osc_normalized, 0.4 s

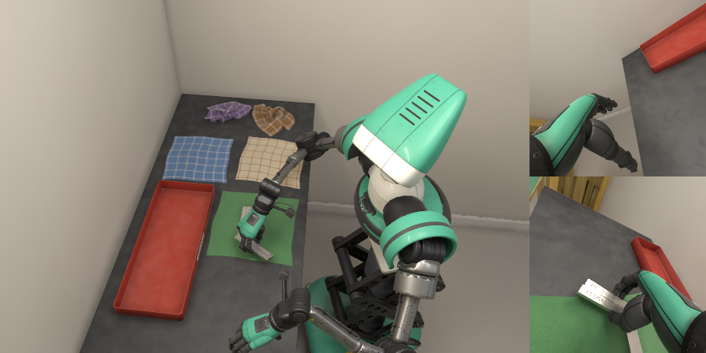R 453 -63 898, 0 1 -100, 78 63 1, 26, tips 14 28 124, 24 68 125, 6 69 125, -10 43 56, -22 42 51. L 497 329 1034, 0 0 -100, -100 0 0, 96, tips 15 12 123, 21 -106 124, 4 -106 125, -13 -107 122, -28 -104 102. Base. Camera 551 836 2229, -10 -67 -74, -99 15 0

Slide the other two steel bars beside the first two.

[0.031, -0.220, -0.001, -0.007, 0.003, -0.429, 0.77, 0.010, 0.000, 0.000, 0.000, 0.000, 0.000, 0.000, 0.000, 0.000, 0.000, 0.000, 0.000, 0.000, 0.000, 0.000, 0.000, 0.000, 0.000, 0.000, 0.000, 0.000, -1.00, 0.000, 0.000, 0.000, 0.000, 0.000, 0.000, 0.000, 0.000, 0.000, 0.000, 0.000, 0.000, 0.000, 0.000, 0.000, 0.000, 0.000, 0.000]
